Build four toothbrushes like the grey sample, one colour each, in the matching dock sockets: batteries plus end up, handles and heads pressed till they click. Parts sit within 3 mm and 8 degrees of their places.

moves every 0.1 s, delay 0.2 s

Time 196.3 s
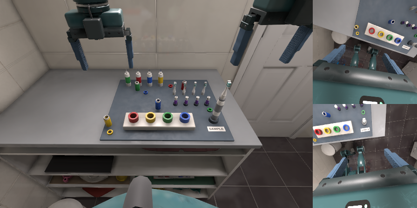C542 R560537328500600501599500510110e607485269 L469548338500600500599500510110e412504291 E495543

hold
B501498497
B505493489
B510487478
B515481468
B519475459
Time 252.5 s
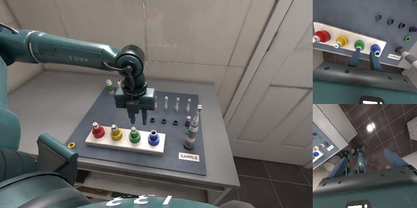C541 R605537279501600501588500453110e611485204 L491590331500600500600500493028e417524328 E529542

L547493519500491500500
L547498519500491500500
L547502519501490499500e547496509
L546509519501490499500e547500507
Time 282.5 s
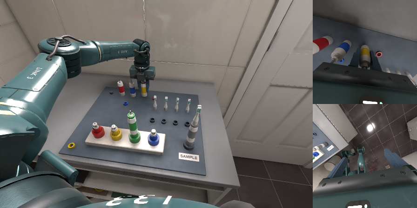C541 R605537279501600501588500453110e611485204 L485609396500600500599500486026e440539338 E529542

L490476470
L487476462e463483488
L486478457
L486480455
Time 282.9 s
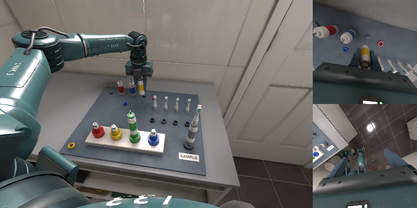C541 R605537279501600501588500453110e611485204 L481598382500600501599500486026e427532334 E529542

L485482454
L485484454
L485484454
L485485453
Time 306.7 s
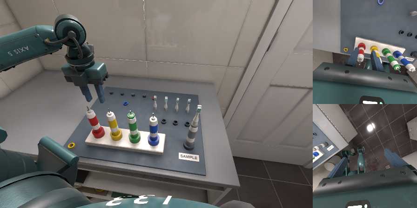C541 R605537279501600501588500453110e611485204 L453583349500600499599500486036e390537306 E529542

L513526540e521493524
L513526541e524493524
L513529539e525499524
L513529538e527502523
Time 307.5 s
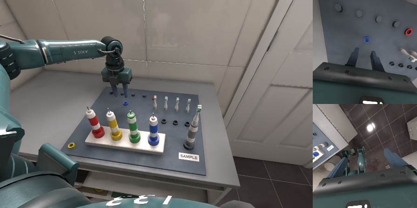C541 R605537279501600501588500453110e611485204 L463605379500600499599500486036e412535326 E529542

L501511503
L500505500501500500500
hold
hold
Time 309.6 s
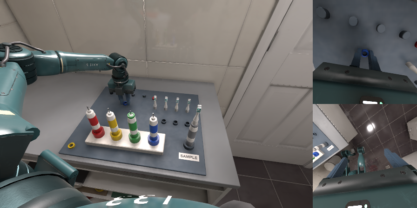C541 R605537279501600501588500453110e611485204 L463619382500600500599500486021e415540329 E529542

L501493499
L502485496
L507477488
L513471480
L517468474
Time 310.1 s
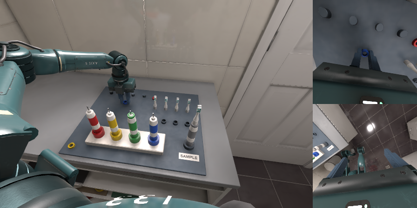C541 R605537279501600501588500453110e611485204 L465613379500600500599500486021e414538328 E529542

L519468470
L520469468
L521469467e498489498
L521471466e500488499
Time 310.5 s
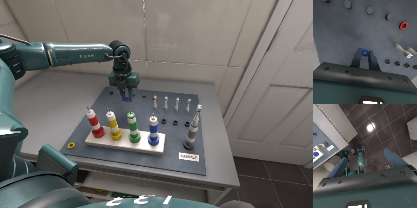C541 R605537279501600501588500453110e611485204 L473599367500600500599500486021e411534325 E529542

L522472466e504487501
L522472466
L522472465
L522473464
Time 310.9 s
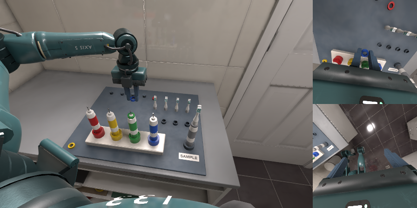C541 R605537279501600501588500453110e611485204 L482586352500600500599500486021e412529326 E529542

L523475464
L523476465500500499500
L523478465
L520484468
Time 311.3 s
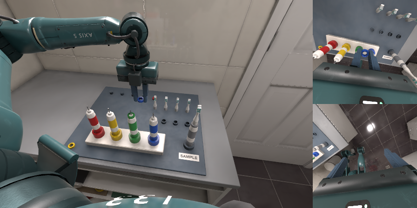C541 R605537279501600501588500453110e611485204 L491576338500600500599500486021e417523328 E529542

L516492474e517487504
L510501485
L504508494
L500507499
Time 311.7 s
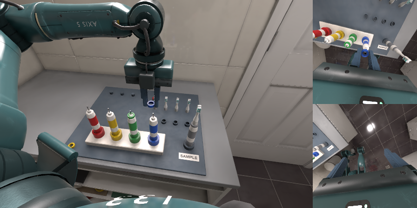C541 R605537279501600501588500453110e611485204 L499570326500600501599500486021e424519330 E529542

hold
hold
hold
hold
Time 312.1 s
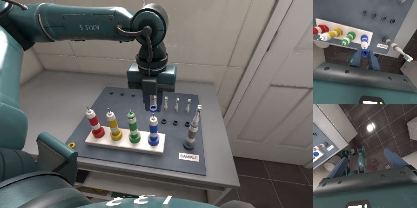C541 R605537279501600501588500453110e611485204 L499572325500600500599500486021e424519330 E529542

L500507501
L500513501
L499516500
L500515500
L500513500
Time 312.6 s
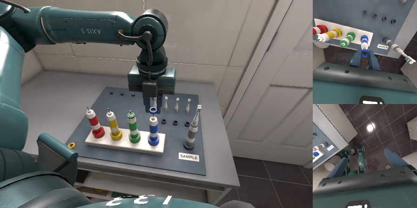C541 R605537279501600501588500453110e611485204 L499577325500600500599500486021e424521331 E529542

L500511500
L500509500
L500507500
hold
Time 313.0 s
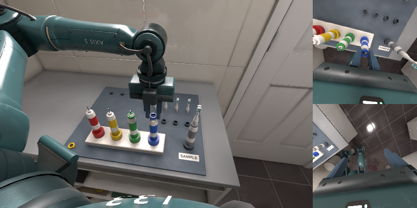C541 R605537279501600501588500453110e611485204 L499582325500600500599500486021e424524331 E529542

L500501500
hold
hold
L500500500500500500513
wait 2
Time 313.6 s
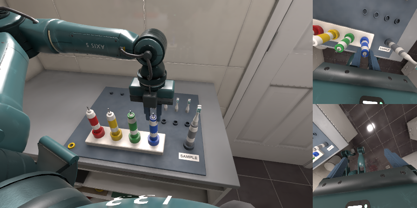C541 R605537279501600501588500453110e611485204 L499583325500600500599500486021e424524331 E529542

hold
L500496500
L500488500
L500484508500500500503
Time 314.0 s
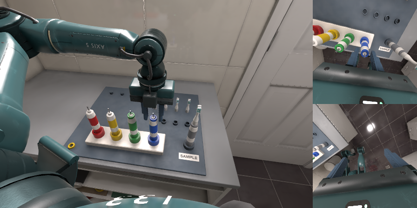C541 R605537279501600501588500453110e611485204 L499582325500600500599500486034e424524331 E529542

L500488520
L500497533
L501506544e503503502
L500512550e505504503
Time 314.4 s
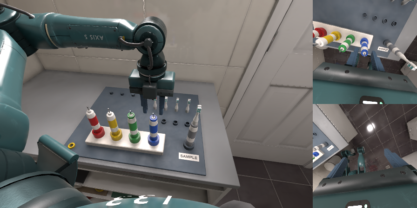C541 R605537279501600501588500453110e611485204 L499578333501600500599499486037e424523331 E529542

L500515551e510506505
L500518550501500501500
L500521550
L500522549
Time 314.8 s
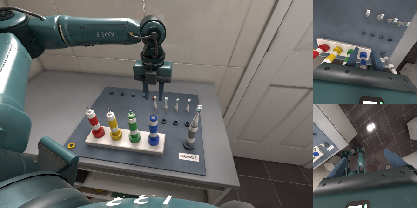C541 R605537279501600501588500453110e611485204 L499584355500600500599500486037e427526333 E529542

L500523548
L500526548
L501529546
L501532541
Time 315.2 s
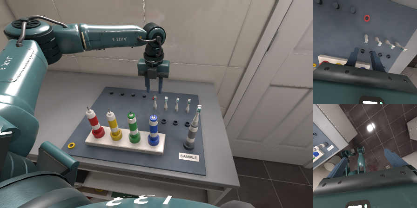C541 R605537279501600501588500453110e611485204 L499594376500600500599500486037e436531337 E529542

L501534534
L501530523
L501522510
L501513503
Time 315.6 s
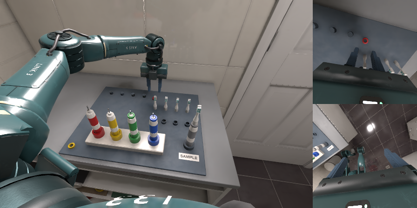C541 R605537279501600501588500453110e611485204 L499607390499600499599500486037e447539339 E529542

hold
hold
L500500500
hold
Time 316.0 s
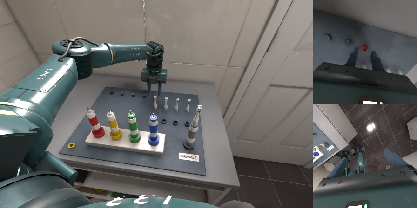C541 R605537279501600501588500453110e611485204 L499611392500600500599500486037e448541339 E529542

hold
L500505500
L500511499
L500514499
L500514500
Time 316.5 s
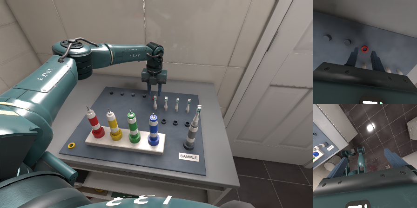C541 R605537279501600501588500453110e611485204 L499614391500600500599500486037e448542339 E529542

L500511500
L500508500
hold
hold
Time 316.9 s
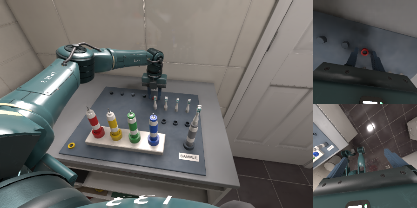C541 R605537279501600501588500453110e611485204 L499618391500600500599500486037e449544339 E529542

L500500500500500500463
hold
hold
hold
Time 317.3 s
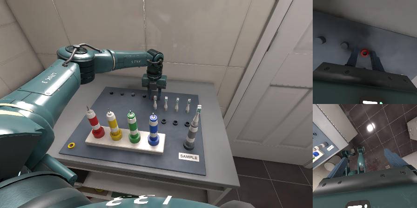C541 R605537279501600501588500453110e611485204 L499619391500600500599500486027e449545339 E529542

hold
hold
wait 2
L499492498
L496483495e490486500
